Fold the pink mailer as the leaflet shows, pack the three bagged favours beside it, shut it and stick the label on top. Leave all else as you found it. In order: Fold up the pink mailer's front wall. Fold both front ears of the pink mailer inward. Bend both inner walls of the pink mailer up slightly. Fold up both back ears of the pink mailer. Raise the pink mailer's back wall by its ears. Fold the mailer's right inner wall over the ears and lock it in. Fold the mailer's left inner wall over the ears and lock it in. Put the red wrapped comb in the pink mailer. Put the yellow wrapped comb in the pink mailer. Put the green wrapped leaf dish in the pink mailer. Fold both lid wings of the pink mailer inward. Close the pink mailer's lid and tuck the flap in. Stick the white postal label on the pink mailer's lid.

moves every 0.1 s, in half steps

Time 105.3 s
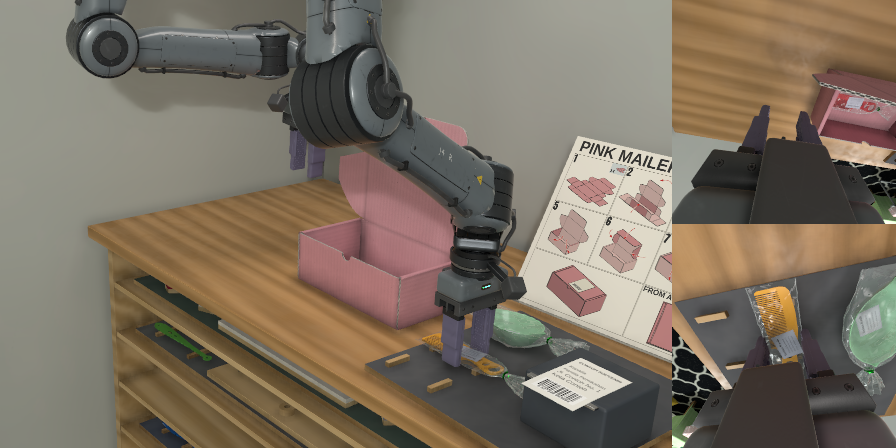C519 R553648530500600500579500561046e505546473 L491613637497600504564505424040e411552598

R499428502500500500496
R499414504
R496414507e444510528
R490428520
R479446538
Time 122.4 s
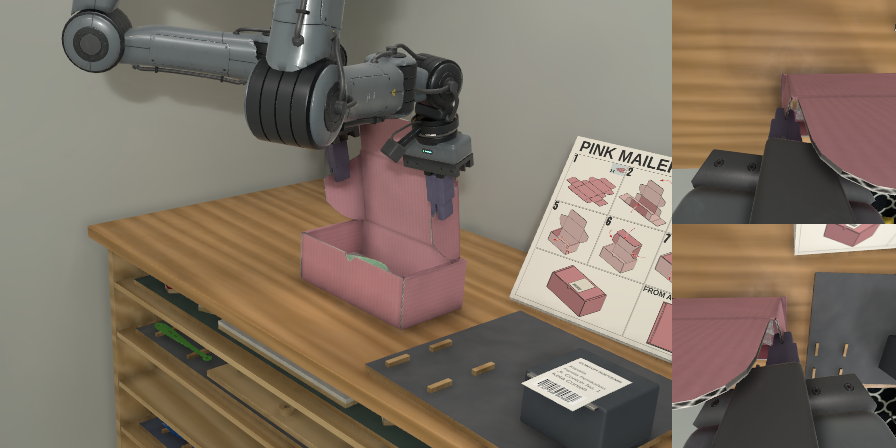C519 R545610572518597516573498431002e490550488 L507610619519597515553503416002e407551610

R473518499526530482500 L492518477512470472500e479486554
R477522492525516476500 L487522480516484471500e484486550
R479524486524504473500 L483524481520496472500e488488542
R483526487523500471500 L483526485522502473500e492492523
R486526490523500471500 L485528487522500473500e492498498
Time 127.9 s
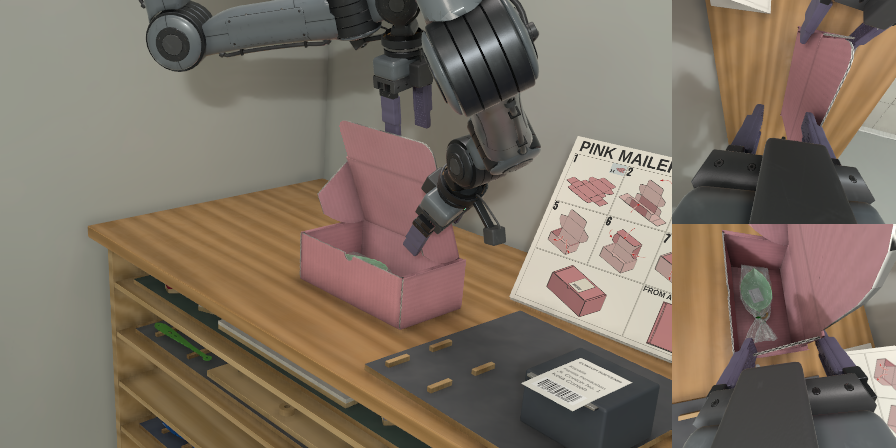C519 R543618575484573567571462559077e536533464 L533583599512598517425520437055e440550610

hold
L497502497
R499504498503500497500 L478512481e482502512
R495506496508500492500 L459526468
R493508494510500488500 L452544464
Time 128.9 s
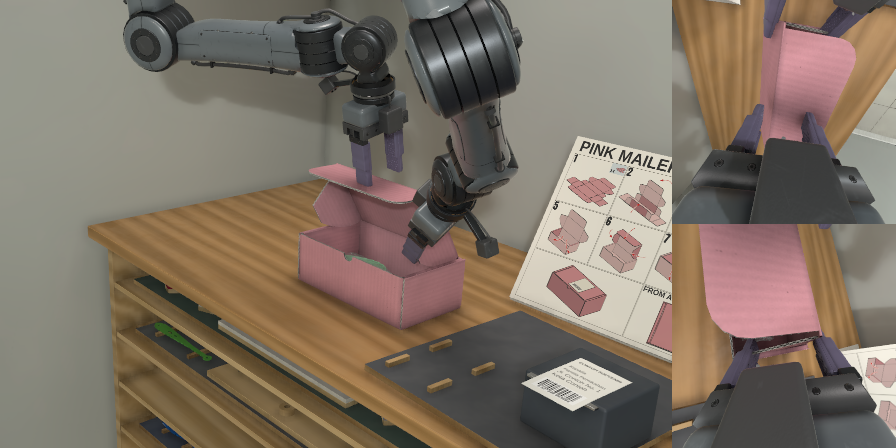C519 R542620574491568573567450555077e532533461 L522600589513598517425521437056e431551615

L511554513499500504500
L519548520493500510500
L527540524489500516500
L530530527487500517500
L530520525487500515500
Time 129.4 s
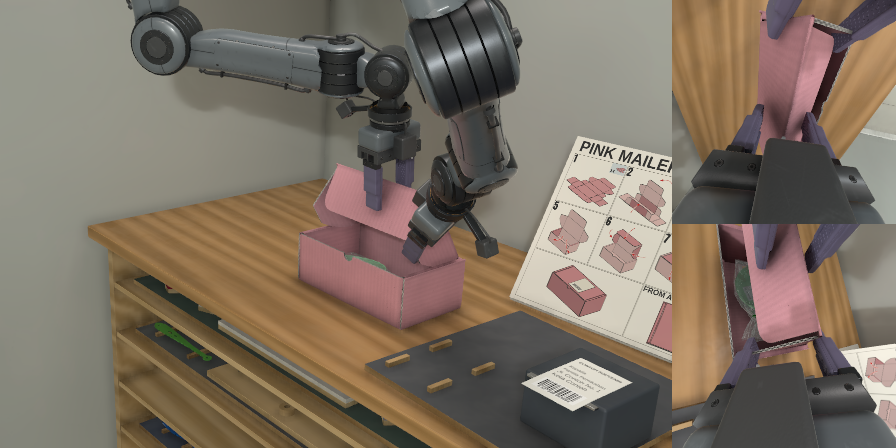C519 R542620574492568573567450555077e532533461 L527612594504599510424509436056e437551605

L523514521490500512500
L513506512494500507500
L503500503500500500500
L488492490506500493500
L474482480512500487500
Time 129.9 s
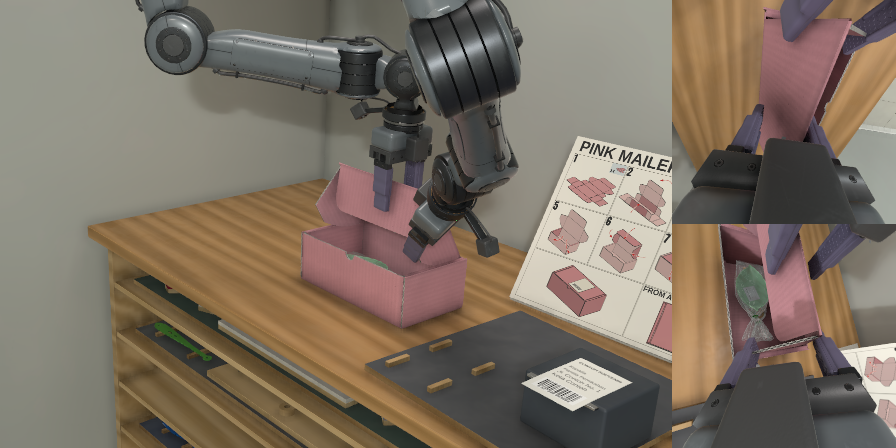C519 R542619574492568573567450554077e532533461 L529614596499600506423503436056e440551602

L470472475513500483500
L472464475513500483500
L478460481510500486500
R498502499498498499515 L483462487507500491500
L490478491504500495500
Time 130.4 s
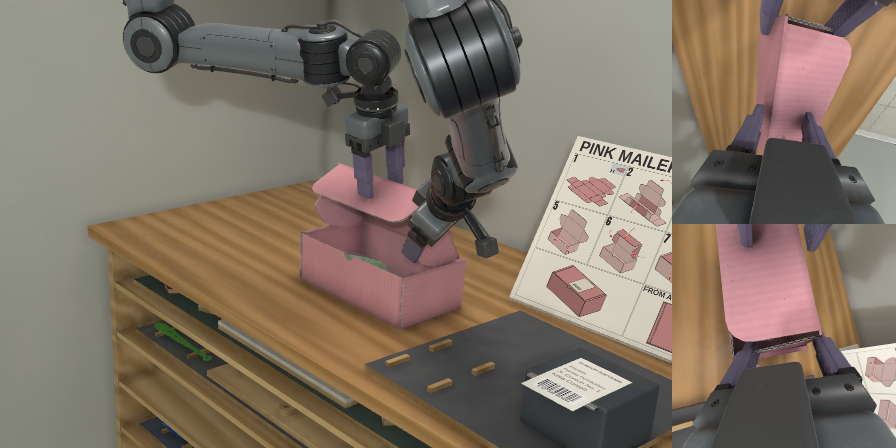C519 R541620574491568573567450555077e531533460 L522604590512598516425519437055e431551613

R500500500 L497494497
R502500501500498500500
R503496497
R505474474
R514456458498500501494
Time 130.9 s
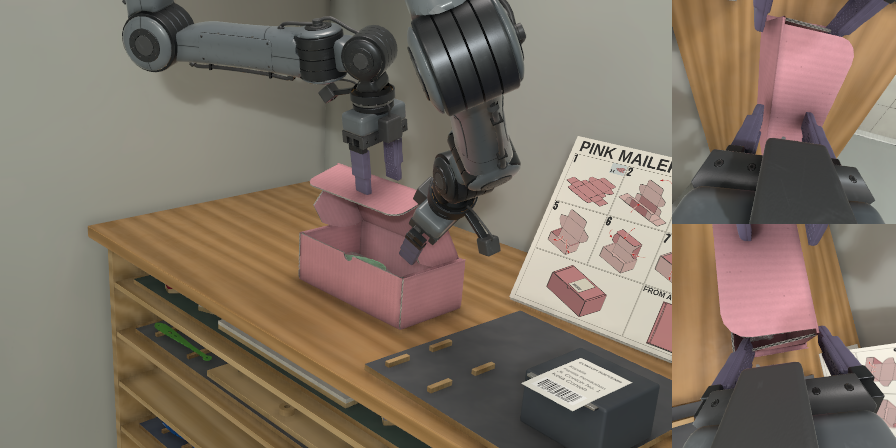C519 R542617571491568573566450555092e533530458 L522603590513598517425521437055e431551614

R537468485490500512500
R558490531481500524487
R573502564477500531500
R577508567474500532481
R575508567472498532500
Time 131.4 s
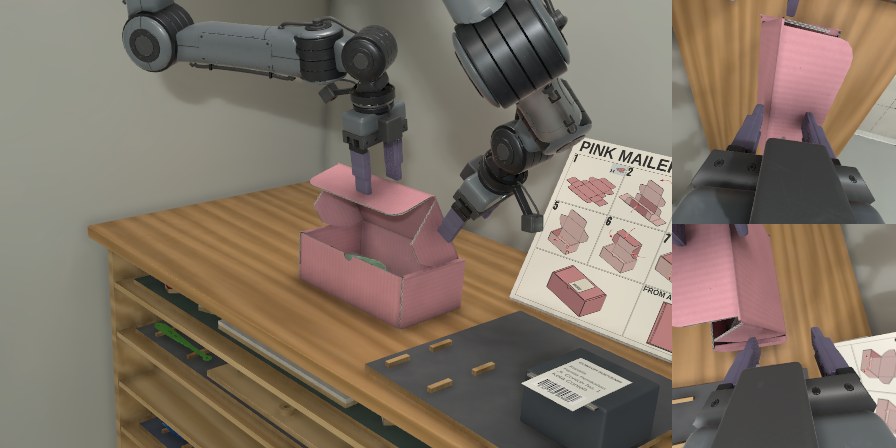C519 R557614579476576560575475562073e547532474 L522603590513598517425521437055e431551614

R566510568473498530492
R538516571481500524500
R502528567487500515493 L500500500
R466544563492500508500
R445552564498500501492
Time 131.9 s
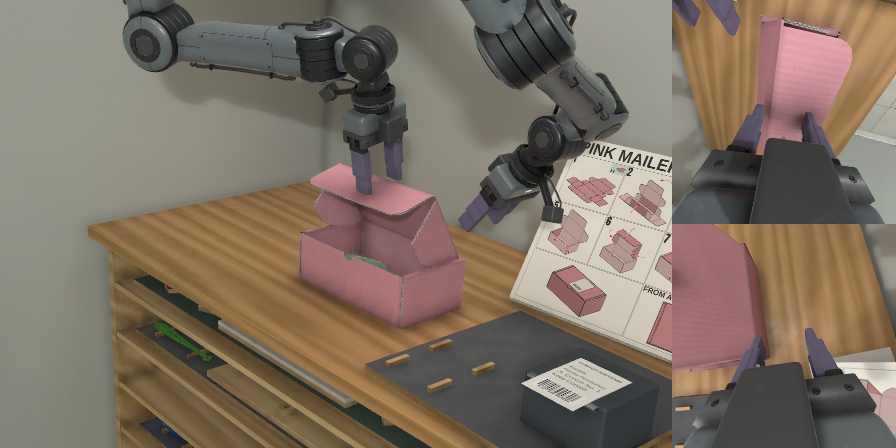C519 R565620596461578548577499564058e555534509 L522603590513598517425521437055e431551614

R435554563
R434552556
R444538536
R459522513 L502504501499500502500
R477510500 L509520505493500509500
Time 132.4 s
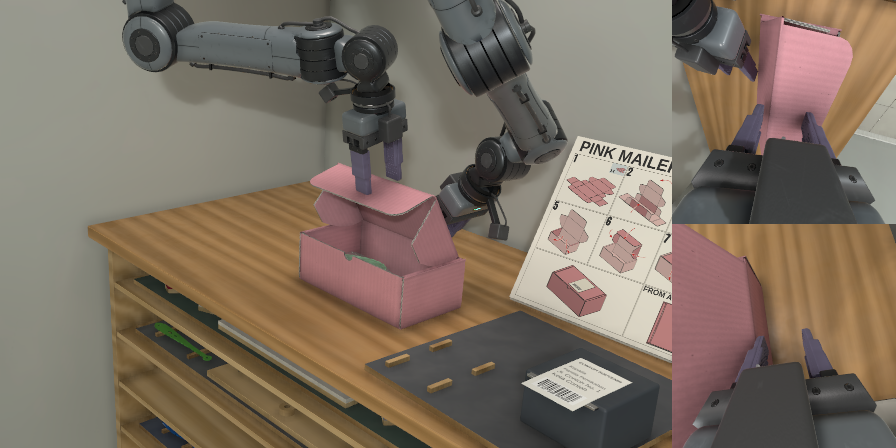C519 R547633609460578548577500564050e547538520 L522604590512598517425520437055e431551613

L516538511487500517500
L517546513480500526500
L514546510478500527500
L502542501491500510500
L493534494510500488500
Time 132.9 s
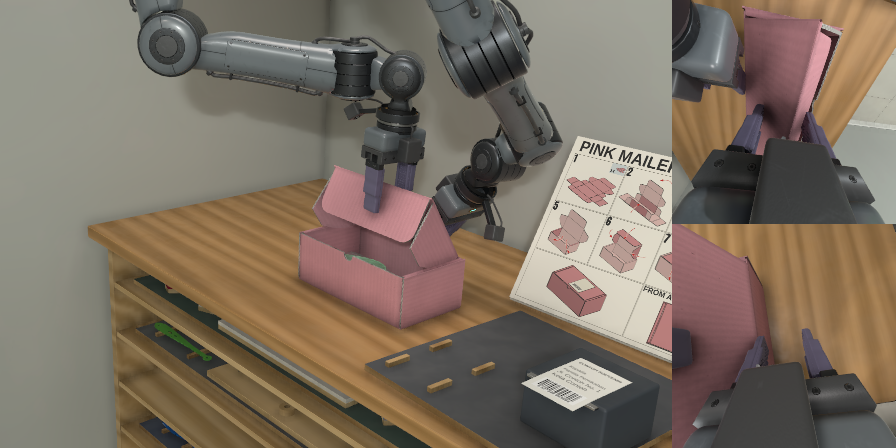C519 R546633609461579548577500564050e547539520 L525614592494600501423496436056e438551599

L485528494516500480500
L487526494516500480500
L488526492519500478500
L488528492519500478529
L486526490516500480500
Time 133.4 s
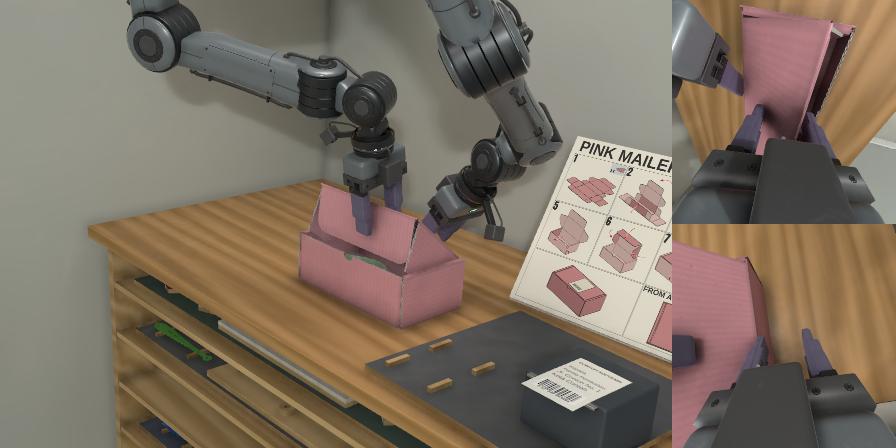C519 R546633609461579548577500564050e547539519 L523621590513598517425521437056e433551615

L484524489513500485500
L484522491502500499500
R502496499 L484520489493500510500
R518486495 L483514487487500515500
R537474487 L481512486487500517500
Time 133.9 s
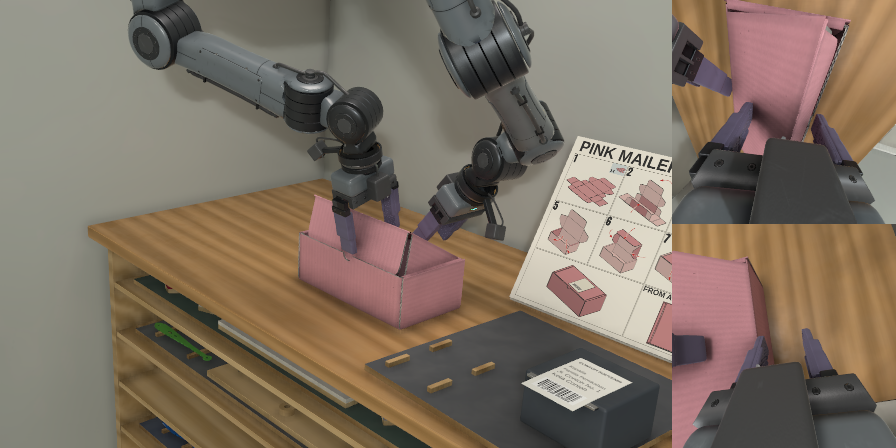C519 R548631609461579548577500564050e548538519 L520626587516597519426524437086e432551615

R541466474 L483514487489502518500
R535462462 L486516492489500516500
R531458455 L490516493487500515500
R531458455 L491518493487500517500
R533458455 L493518496489500516500
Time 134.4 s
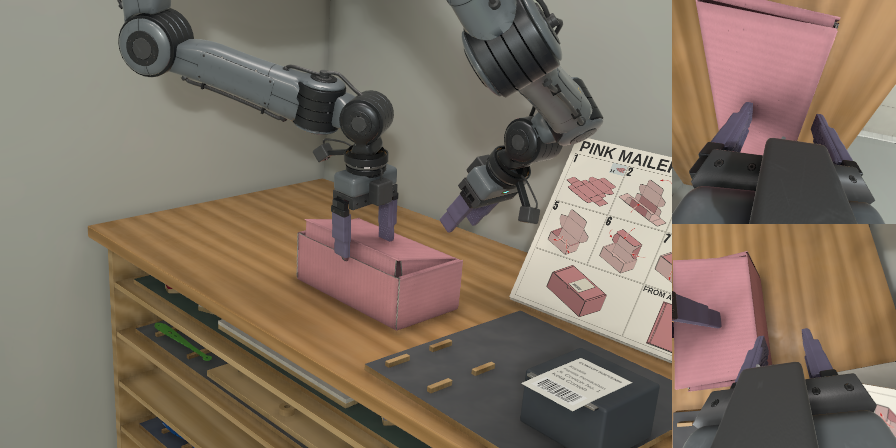C519 R557622600461579548577500564050e553535507 L517629586504600509424509436085e431552605

R532460459 L494516498490500512500
R518478474 L496512499
R504494493 L496510499
hold
hold
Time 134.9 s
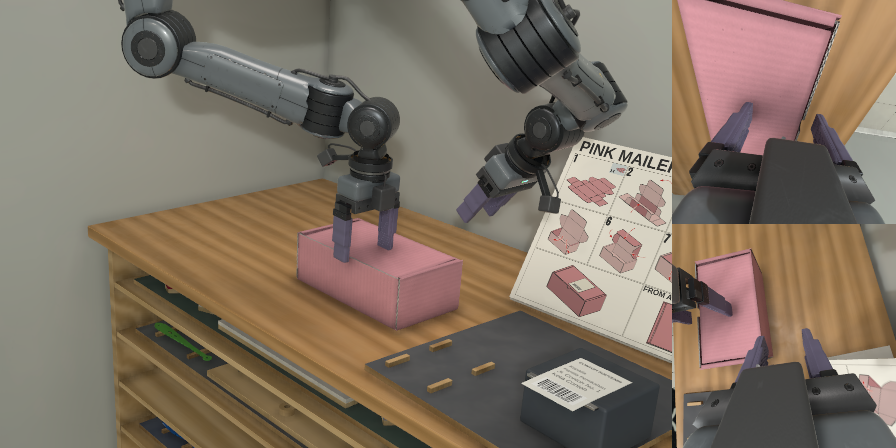C519 R563615594461579548577500564050e556533502 L517631585498600504424501435085e433552601

hold
hold
R493502450492492475494 L496470499
R489502399487484451488 L498438501499500502492
R485502375485480444500 L509438505
R485498384486480444481 L522454519500500500480
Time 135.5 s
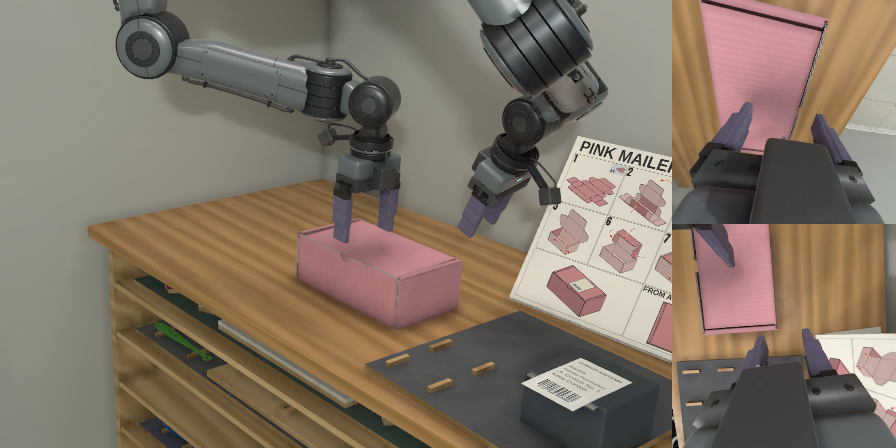C519 R561616576481591538567484572050e554530482 L517622586497600503424500435085e431552601

R483494389487480442500 L535470532498500499500
R477494388488482445490 L540484536498500499468
R474492401499492458500 L538492535498500499500
R473492420511504470500e468442412 L535492532
R472490428517510476500e451456422 L531494529499500498475
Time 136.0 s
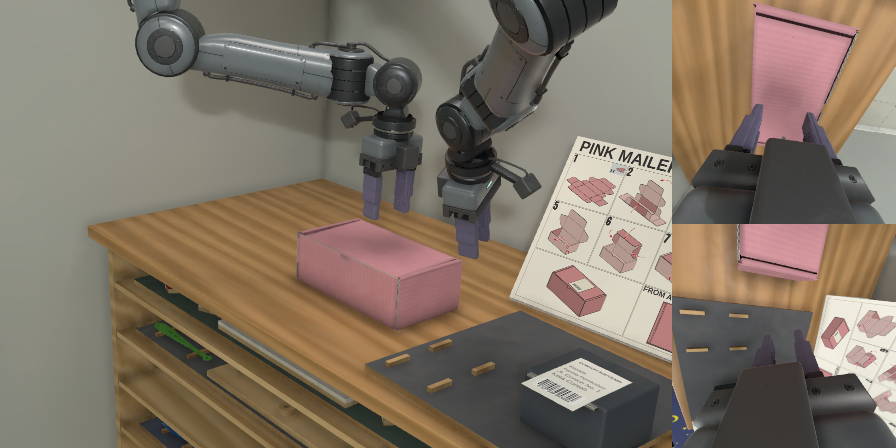C519 R555614548519592534548461579031e549514453 L527617595498600502423499436053e439551600

R469490427523514477500e441464429 L531494529
R469490427527516478500e445470443 L531494529499500498487
R466488422529516477500 L536490533
R462486413532518474500 L539492538499500498500
R465488403535520472500 L529494529
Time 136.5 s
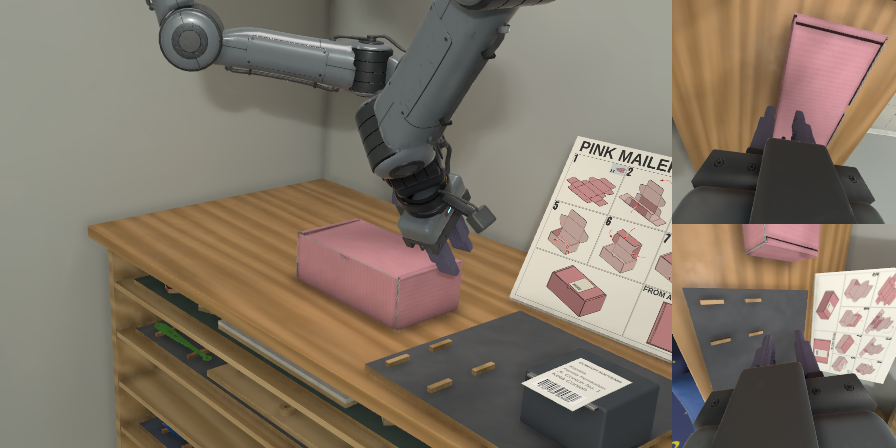C519 R545610525542575550547434559031e534506438 L536615604500600500423500436027e447549602

R476492402537522471500 L511498511
R490500402529514479500 L502500501500500500500
R502510405519502493500
R524518407512496503500
R537528406509496507500
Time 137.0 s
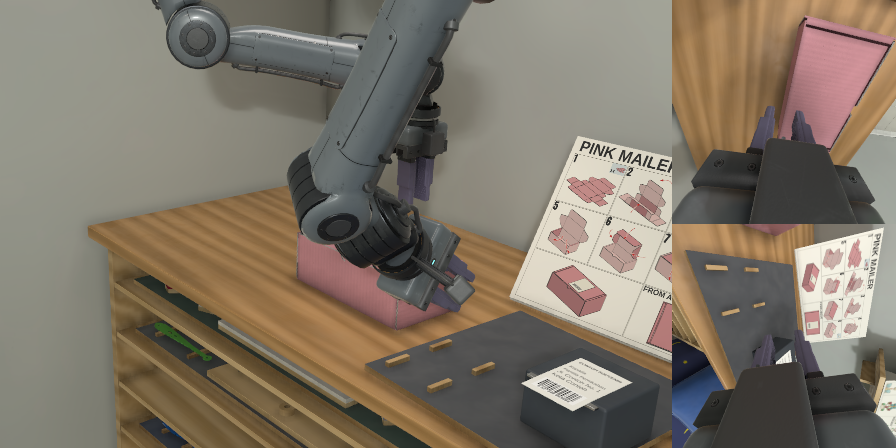C519 R543610501556557560542418539031e526503433 L538615606500600500423500436027e448548602

R544532409507494506500
R548532412507494506500
R554532411507494506500
R550534410507494506500
R535524435505496505500
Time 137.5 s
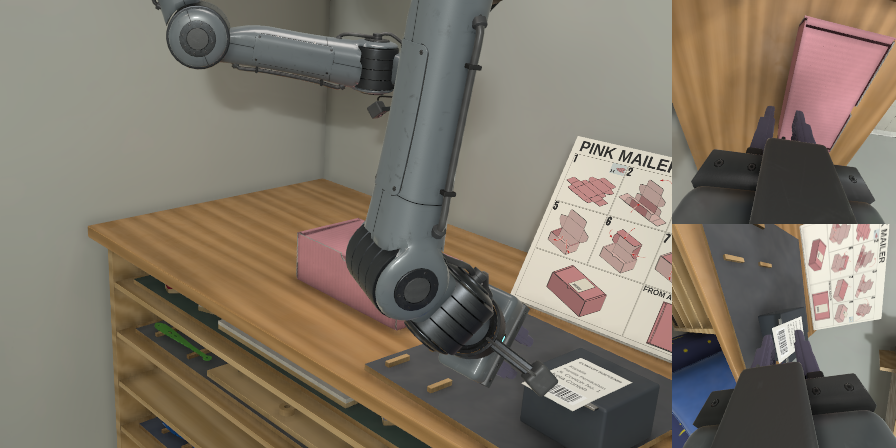C519 R558620473547555568544418536031e525506434 L538615606500600500423500436027e448548602

R514510471
L499500502
hold
hold
R511518505
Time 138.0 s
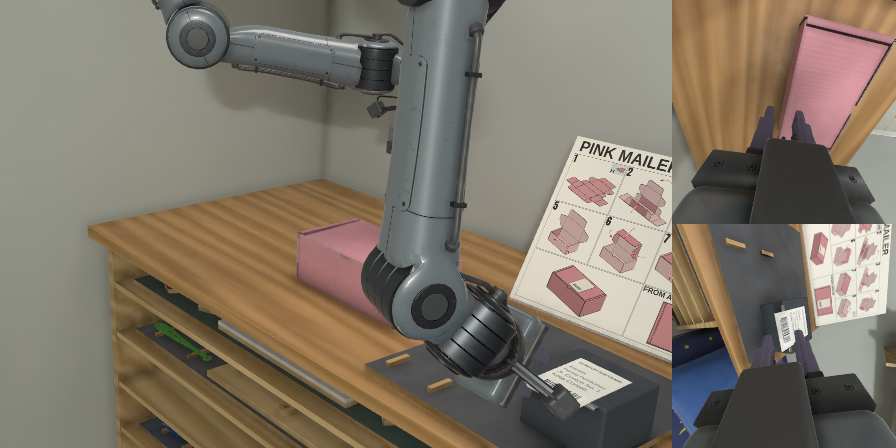C519 R560621469546556569545418536031e524507435 L538615606500600500423500436027e448548602

R528544512
R536550518
R536536520500502500500
R534518520
R531506521500500500500
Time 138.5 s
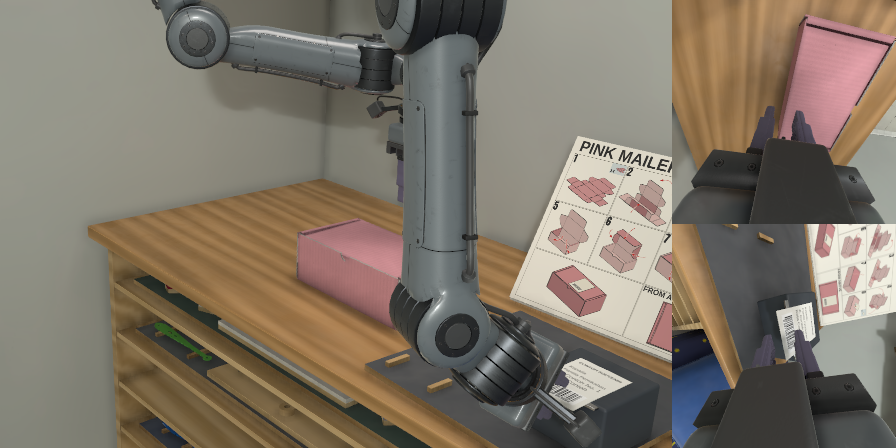C519 R568631474547555569545418535031e523517441 L538615606500600500423500436027e448548602

R524496517
R510488507500500500470
R502488501
R498494499
hold
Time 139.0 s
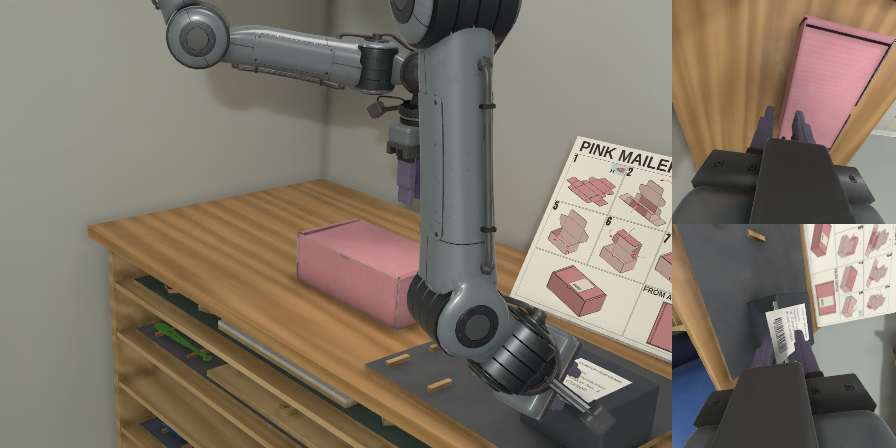C519 R571629476547555569545418535031e526515440 L538615606500600500423500436027e448548602

hold
hold
hold
R497492497
R493474494
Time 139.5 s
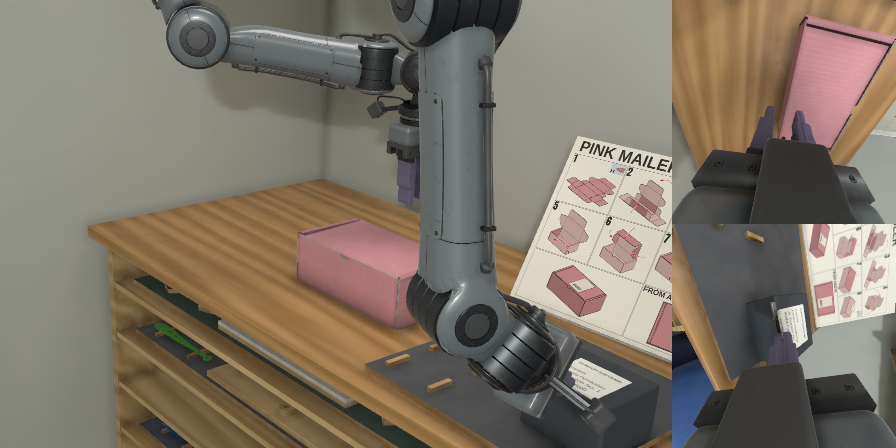C519 R572628477547555569545418535000e526514440 L538615606500600500423500436027e448548602

R490458491
R492446492
R494438498
R493432502
R489440518
